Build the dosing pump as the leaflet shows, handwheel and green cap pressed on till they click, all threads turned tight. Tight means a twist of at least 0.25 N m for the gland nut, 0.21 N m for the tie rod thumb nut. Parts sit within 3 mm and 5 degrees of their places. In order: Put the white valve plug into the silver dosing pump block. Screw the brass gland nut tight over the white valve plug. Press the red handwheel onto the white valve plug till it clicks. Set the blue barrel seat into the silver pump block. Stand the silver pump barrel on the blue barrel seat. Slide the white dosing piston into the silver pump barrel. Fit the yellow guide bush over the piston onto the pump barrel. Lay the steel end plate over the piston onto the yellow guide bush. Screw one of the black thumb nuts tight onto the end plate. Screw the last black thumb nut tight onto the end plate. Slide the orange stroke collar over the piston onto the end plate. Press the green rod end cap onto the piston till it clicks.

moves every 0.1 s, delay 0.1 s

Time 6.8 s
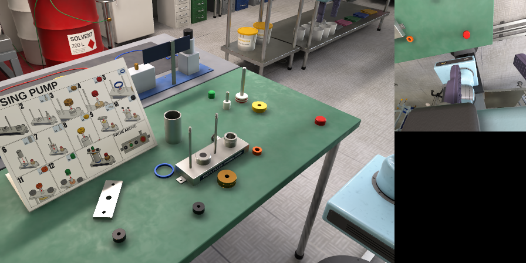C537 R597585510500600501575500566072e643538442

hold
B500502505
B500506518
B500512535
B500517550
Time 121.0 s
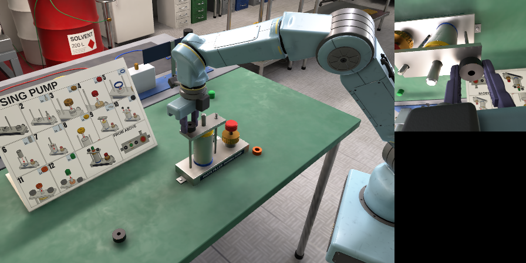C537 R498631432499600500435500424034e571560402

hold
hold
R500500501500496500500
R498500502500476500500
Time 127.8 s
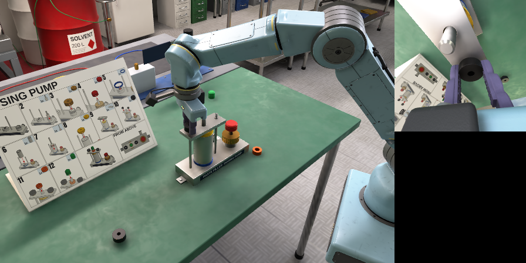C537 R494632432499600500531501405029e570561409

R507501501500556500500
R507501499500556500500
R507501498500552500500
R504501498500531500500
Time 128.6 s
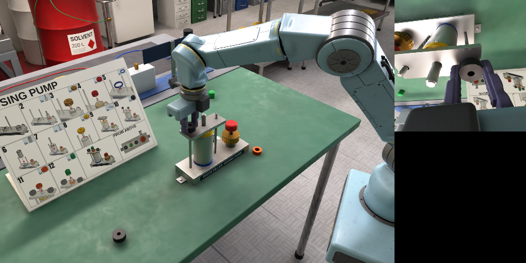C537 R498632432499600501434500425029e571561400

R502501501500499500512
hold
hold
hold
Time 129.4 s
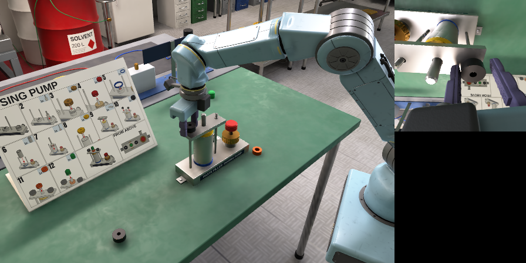C537 R497632433499600501455500410041e571560402

R491500501500445500500
R491500499500445500500
R492500498500445500500
R492500495500444500500
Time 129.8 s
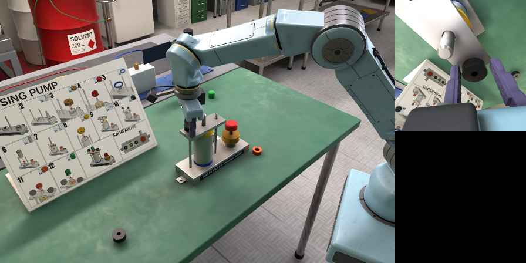C537 R494632433499600501536501407041e570561409

R492500494500444499500
R494500493500445499500
R496501492500445500500
R499500491500445500500
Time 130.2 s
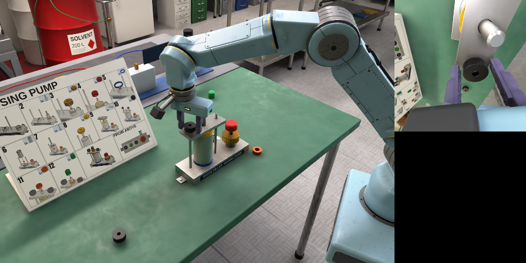C537 R491632431500600501594501465041e569562414

R500499491500444500500
R502500491500445500500
R504500492500445500500
R506500492500444500500
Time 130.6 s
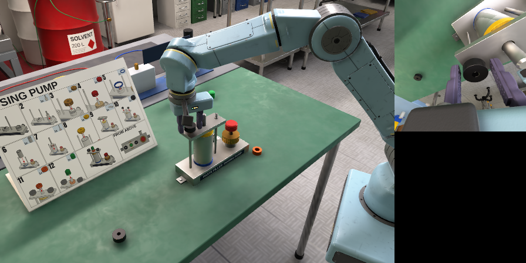C537 R491632427499600500588501548041e570561418

R506500494500445500500
R508500496500444500500
R509500497500445500500
R509500499500445500500
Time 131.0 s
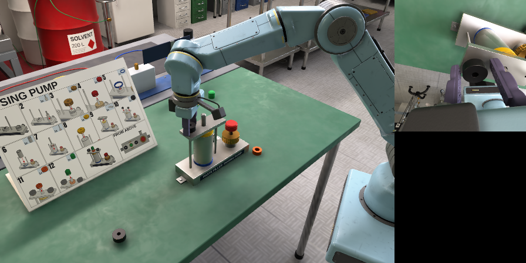C537 R494632424499600500523500597041e573560422

R508500501500446500500
R508500503500447500500
R508499504500448500500
R507500506500447500500
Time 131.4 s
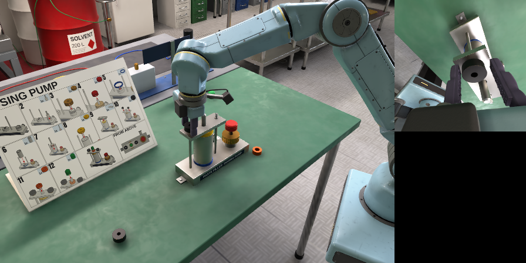C537 R498632425499600500445500583041e577558427

R505500507500447500500
R503500508500448500500
R502500508500449500500e503505518
R501500508500449500500
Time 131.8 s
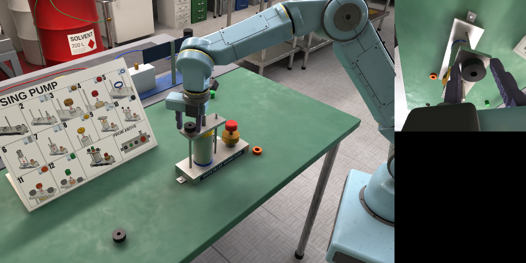C537 R500632428499600500402499519041e579559434

R499500509500449500500
R497500508500449500500
R496501507500451500500
R495500506500455500493
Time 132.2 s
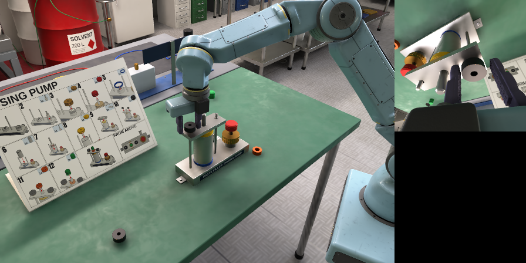C537 R499632432499600500416500445041e579561440

R496500502500473500500
R497500499500490500484
hold
hold
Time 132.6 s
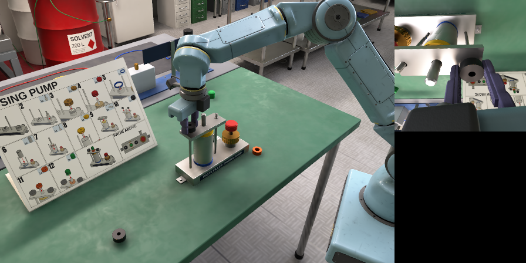C537 R498632432499600500440500420029e577564443

hold
R501499500500504500500
R502500498500522500490
R504500496500541500500
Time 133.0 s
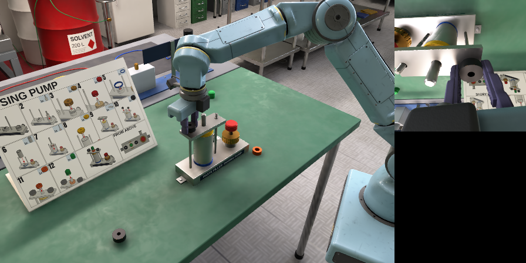C537 R498632432499600500435500424029e577564443

R504500495500549500500
R503500494500551500500
R501500493500551500500
R500500493500550500500e499496490
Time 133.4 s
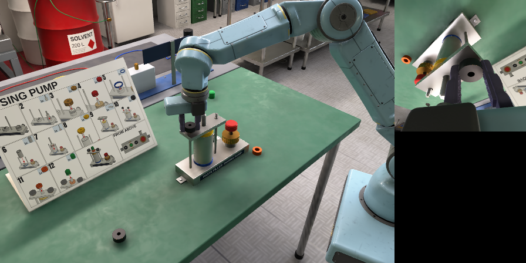C537 R499632430499600500401499488028e578561438

R498500493500551500500
R497500493500552500500
R496500493500553500500
R494500494500552500500
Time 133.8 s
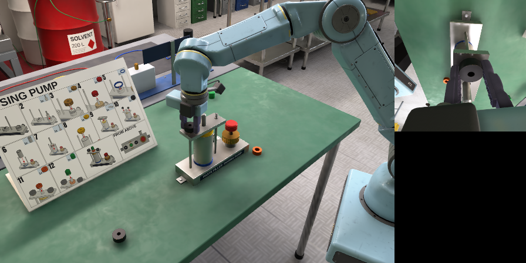C537 R499632427500600500421500562028e577559432

R493500495500552500500
R492500497500553500500
R492500498500553500500
R491500499500554500500
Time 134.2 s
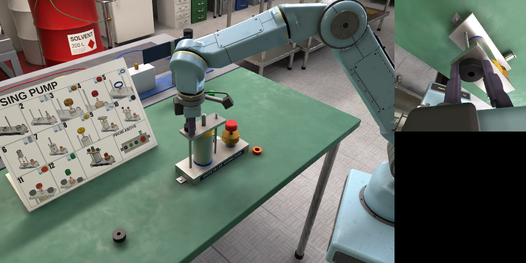C537 R496632425500600500490500599028e575559426

R491500501500555500500
R492500503500556500500
R492500504500555500500
R493500505500556500500
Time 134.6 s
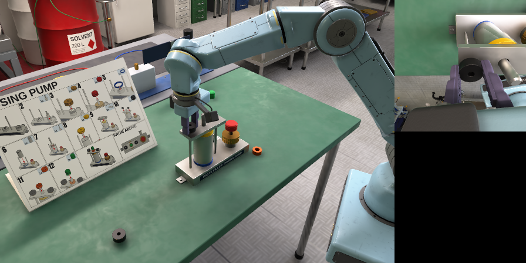C537 R493632426499600500567500574028e573560421

R495500506500555500500
R496500507500555500500
R498500508500556500500
R499500508500556500500e497502493
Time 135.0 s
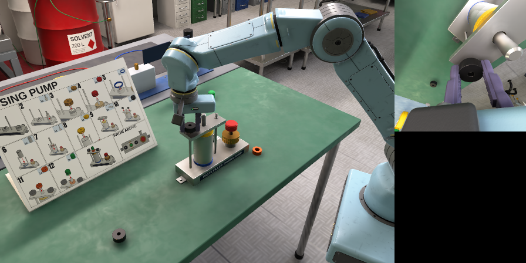C537 R492632429499600500600501499028e571561416

R501500507500556500500e498501493
R503500507500555500500
R504500506500555499500
R505500504500555499500
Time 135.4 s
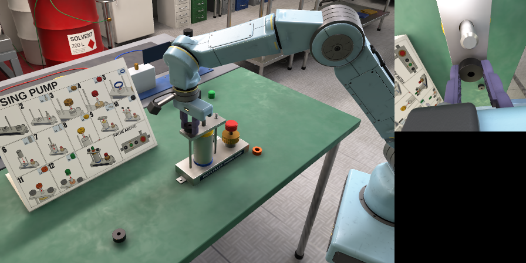C537 R493632431499600500566501425028e570561412

R506500503500556500500
R507501502500556500500
R507501500500555499500
R507501498500556499500
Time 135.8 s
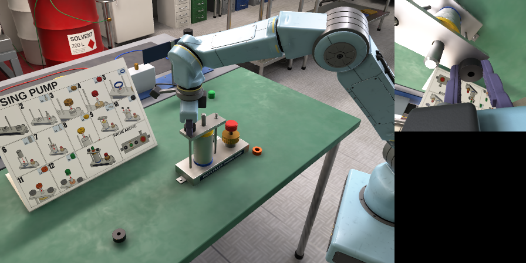C537 R496632432499600501488500401028e570561406

R506501497500550500500
R504501498499531500500
hold
hold
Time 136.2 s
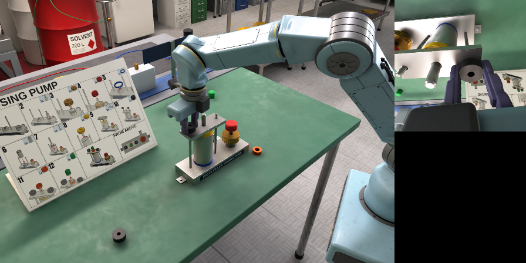C537 R498632432499600501435500424028e571561399

R500501500500500500510
R501501500500500500507
R501500501499500500511
hold
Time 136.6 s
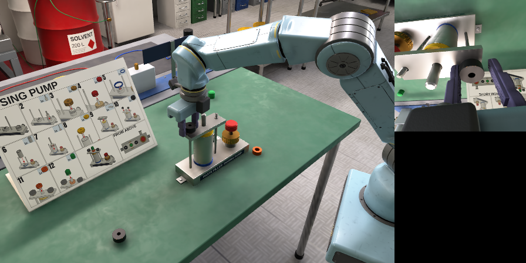C537 R498632432499600501435500424036e571561399

hold
hold
R500500500500496500500
R498500503500476500500
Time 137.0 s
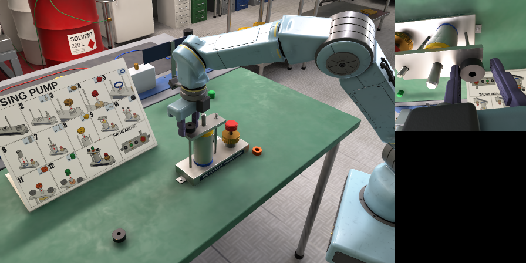C537 R498632432499600500435500424041e571561399

R495500505500455500500
R492500504500446500500
R491500501500445500500
R491500499500444500500
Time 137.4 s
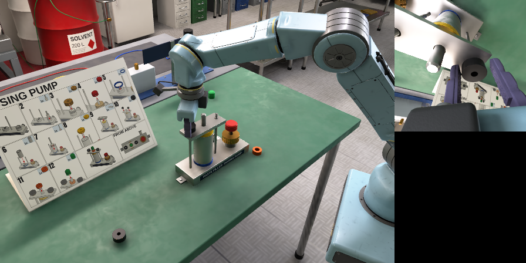C537 R496632433499600500495500400041e570561405

R491501498500444500500
R492500496500444500500
R493500494500444500500
R495500493500445500500
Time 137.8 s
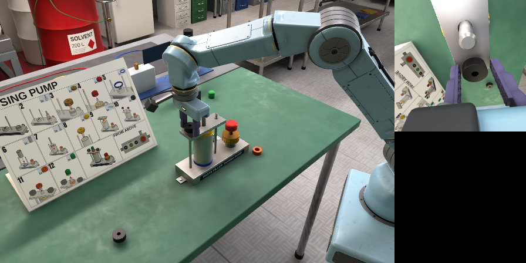C537 R492632432499600500572501431041e569562411

R496500492500445500500
R498500491500445500500
R500500491500445500500
R502500491500445500500
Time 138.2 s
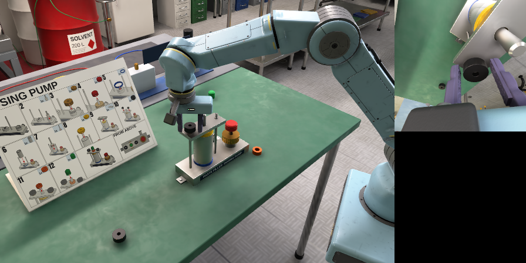C537 R491632428499600500600501507041e569562415

R504500492500445500500
R506500493500444500500
R507500494500444500500
R508500495500444500500
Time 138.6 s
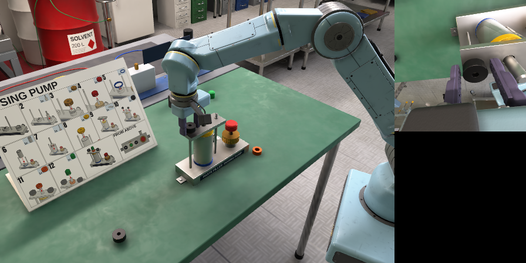C537 R493632425499600500561501579041e572561419

R508500497500444500500
R509499500500446500500
R509500501500447500500
R508500503500447500500
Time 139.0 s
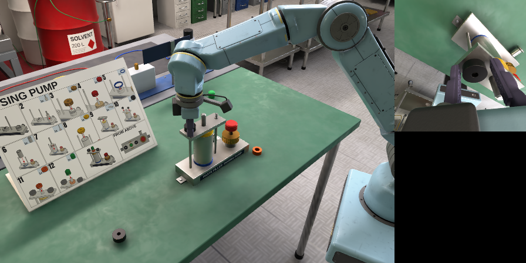C537 R496632424499600500482500598041e575559424

R507500504500447500500
R507500506500447500500
R506499507500447500500
R503500508500448500500e504503518
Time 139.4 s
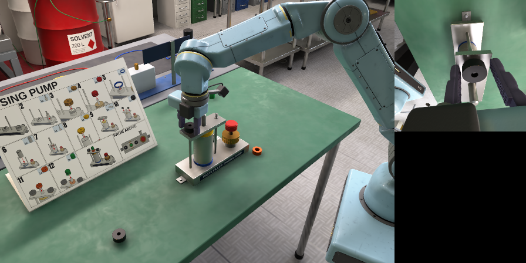C537 R499632426500600500417499555041e578558430

R502500508500449500500
R501500509500449500500
R499500508500449500500
R497500508499449500500
